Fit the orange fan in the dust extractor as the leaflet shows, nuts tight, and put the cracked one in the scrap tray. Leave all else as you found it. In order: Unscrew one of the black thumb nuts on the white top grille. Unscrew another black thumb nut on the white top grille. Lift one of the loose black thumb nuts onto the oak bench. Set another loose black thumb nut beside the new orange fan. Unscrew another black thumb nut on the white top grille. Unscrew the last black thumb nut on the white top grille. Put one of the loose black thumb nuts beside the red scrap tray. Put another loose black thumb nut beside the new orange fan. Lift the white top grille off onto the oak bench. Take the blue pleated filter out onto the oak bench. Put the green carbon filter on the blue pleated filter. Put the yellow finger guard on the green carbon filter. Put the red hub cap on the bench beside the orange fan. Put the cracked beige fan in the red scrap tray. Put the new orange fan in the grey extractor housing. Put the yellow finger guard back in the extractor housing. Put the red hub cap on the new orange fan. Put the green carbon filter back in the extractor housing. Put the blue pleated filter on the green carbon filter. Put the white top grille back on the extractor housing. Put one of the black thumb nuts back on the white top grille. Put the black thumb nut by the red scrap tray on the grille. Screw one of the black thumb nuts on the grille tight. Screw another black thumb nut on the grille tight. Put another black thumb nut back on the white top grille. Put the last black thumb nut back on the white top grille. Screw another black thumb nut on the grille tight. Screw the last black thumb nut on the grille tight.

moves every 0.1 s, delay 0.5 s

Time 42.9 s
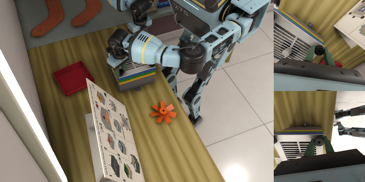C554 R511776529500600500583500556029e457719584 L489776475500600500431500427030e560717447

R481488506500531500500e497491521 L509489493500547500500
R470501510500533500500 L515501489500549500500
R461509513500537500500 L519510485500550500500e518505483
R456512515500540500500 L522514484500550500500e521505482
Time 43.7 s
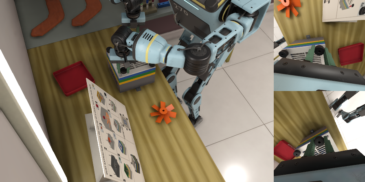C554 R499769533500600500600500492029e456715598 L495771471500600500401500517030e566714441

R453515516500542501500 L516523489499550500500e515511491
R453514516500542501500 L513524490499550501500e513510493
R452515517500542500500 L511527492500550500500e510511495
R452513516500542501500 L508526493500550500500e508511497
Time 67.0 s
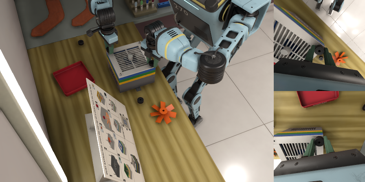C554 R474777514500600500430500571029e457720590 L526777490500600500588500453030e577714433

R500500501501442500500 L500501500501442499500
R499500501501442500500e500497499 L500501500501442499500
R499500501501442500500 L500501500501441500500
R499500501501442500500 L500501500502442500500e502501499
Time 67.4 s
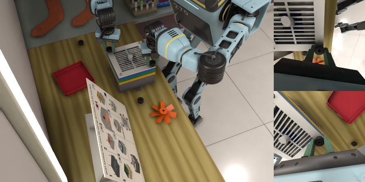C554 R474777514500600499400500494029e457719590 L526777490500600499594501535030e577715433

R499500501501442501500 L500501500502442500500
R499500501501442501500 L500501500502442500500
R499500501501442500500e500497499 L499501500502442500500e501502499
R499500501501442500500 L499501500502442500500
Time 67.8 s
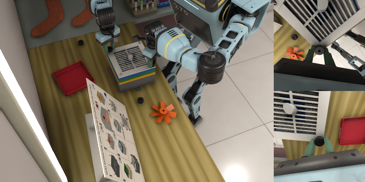C554 R474777514501600499439500420029e457719590 L527777490500600499534501594030e576715433

R499500500500442501500 L499501500502442501500
R499500500500442500500e500498500 L500501499501442501500e503502498
R499500500501442500500 L500501499501442501500
R499498500500442501500 L500499499501442501500
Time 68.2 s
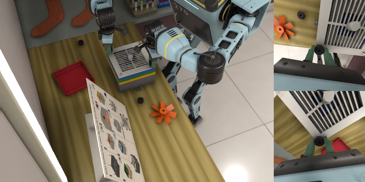C554 R474777514501600500510500400029e457719589 L527777490500600499462501592030e576715433

R499497500500445500500 L500498499501444501500e502499499
R499496500501463500500 L500497499501463501500
L500497499501485501500
R499496500500498501500
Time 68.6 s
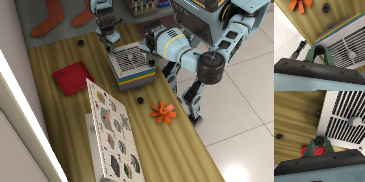C554 R474777515501600500582499442029e457718589 L527777491501600499405501532030e576715433

hold
hold
R500498500500509501510 L500499499500509501510
R500500500500519501500e500497500 L500501499500520501500
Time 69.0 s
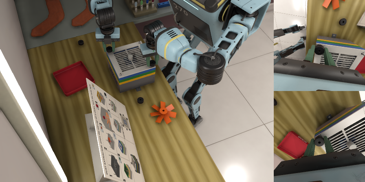C554 R474776515500600500600500503029e457718589 L526777491501600500405501468030e576716433

R500501500500535500500 L500501500501536501500
R500501499500550500500 L500501500501550500500
R500501500500557500500e500500499 L500500500500556501500e500498500
R500501500500557500500 L500500500500557501500
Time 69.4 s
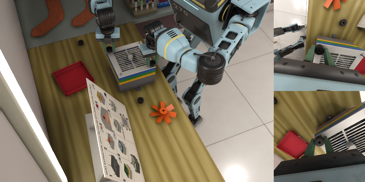C554 R474776515500600500600500502029e457718589 L526777491501600500405501468030e577716433

R500500500500558500500 L500500500500558501500
R500499500500558501500e500500500 L500500500499558500500e499498501
R500500500500558501500 L500500500499558500500
R500500500500557500500 L500500501500558500500
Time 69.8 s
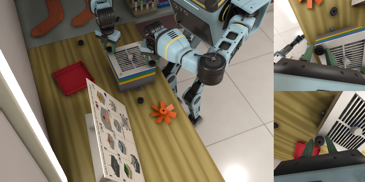C554 R474777514500600500579500438039e457718589 L526777490500600500406500535040e577716433

R500501500500558500500e500500500 L500501500500558500500e500498500
R500500500500554500500 L500500500500553501500
R500499500500532500500 L500499500500532501500
R500500501500506500460 L500500500500506500460
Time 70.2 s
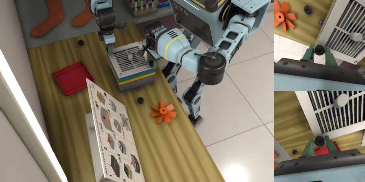C554 R474776514500600500516500401039e457718589 L526777490500600500455500589040e577716433

R500500500500476500500 L500500500500476499500
R500500500500454500500e500498500 L500500500500454499500e499499500
R500500500500444500500 L500500500500444500500
R500500500500442500500 L500500500500442500500
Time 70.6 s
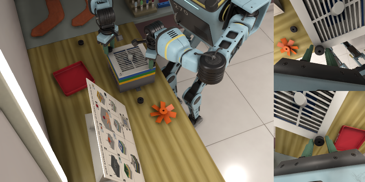C554 R474777514500600500441500419039e457718589 L526777490500600500532500595040e577715433

R500500500500441500500e500498500 L500500499500442499500e500500500
R500500501501442500500 L500500499500442499500
R500500501501442500500 L500500499501442499500
R500500501501442500500e500499500 L500500499501442499500e500501500
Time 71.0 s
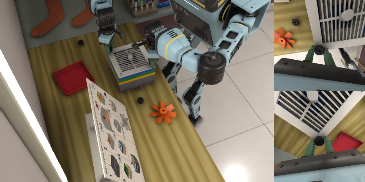C554 R474777514500600500479500402030e457718589 L527777490500600500491500600030e577715433

R500499501501442500500 L500499499501442499500
R500497501501442500500 L500497499501441499500
R500497501501455500500e500496500 L500496499501454499500e501498499
R500497501501477500500 L500496499501477500500
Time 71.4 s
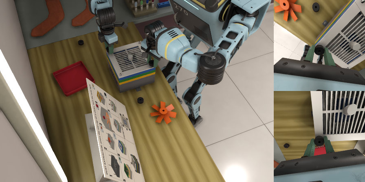C554 R474777514500600500561500421030e457718589 L526777491499600500419500558030e577715433

L500499500501494500500
hold
L500500500
R500496501500504500500 L500496500500504500500
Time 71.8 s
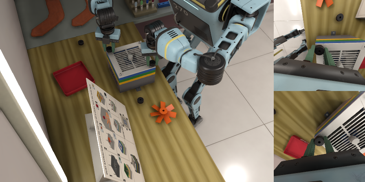C554 R474776514500600500600500498030e457717589 L526777490500600499404500472030e577716433

R500489501500510500500 L500491500500512500500
R498483502500520500500 L501485499499523500500
R495479503500530500500 L503481497499535500500
R490485507500536500500 L507485493500543500500
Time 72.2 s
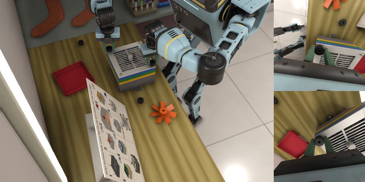C554 R474776514500600500600500503030e457717589 L526776490500600500406500467030e577715433

R482497512500539500500e499496515 L512497487500546500500e516498491
R475510518500543500500e499501521 L517509483500548500500e522504488
R469517522500546501500e499506525 L520517480500549500500e527508486
R467521524500548501500e500509526 L521521479500549500500e529511486
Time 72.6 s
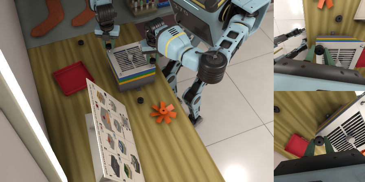C554 R473769515500600500597500475030e457715590 L527771490500600500400500499030e578713433

R468521523500549500500e501509524 L520522479500549500500e528511488
R470523521500549500500e501510520 L517523481499550501500e525511491
R474527519500549501500e502511516 L515526485499550500500e521511492
R478529516500547501500e502511512 L512528487499549500500e516511495
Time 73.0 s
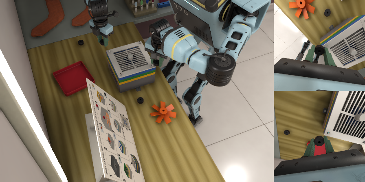C554 R465771521500600500571500429030e456714596 L532772484500600500418500557030e584713429

R482529513500545501500e502511508 L510529489500549500500e514510496
R488530509500542500500e502513505 L508531492500549500500e510511498
R491530507500540500500e501513502 L506532494500549500500e505511500
R493532505500539500500e501513500 L504532496500547501500e501509501
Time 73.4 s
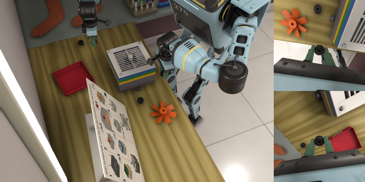C554 R450782532500600500497500400030e457719608 L541783475500600500485500599030e597719424

R496532503500537501500e501514498 L502531498500544501500
R498527501500531501500e501511496 L501526499500537501500
R500521500500522500500 L500519500500527500500
R500512500499514500500 L500511500499516500500
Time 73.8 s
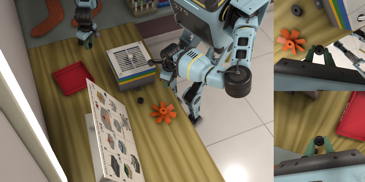C554 R444795536500600500438500422030e457725610 L545796471500600500555500584030e601724423

R501507500 L500506501
R500502500500501500518 L500502500500502501518
R500501500500500500500 L500501500
hold
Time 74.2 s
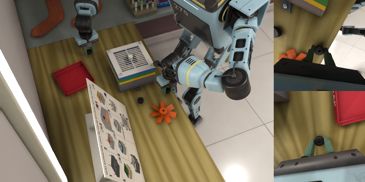C554 R443806537500600501411500455030e458729609 L546807470500600500588500547030e601726423

hold
hold
hold
R500493500500507500500 L500492500500496499500
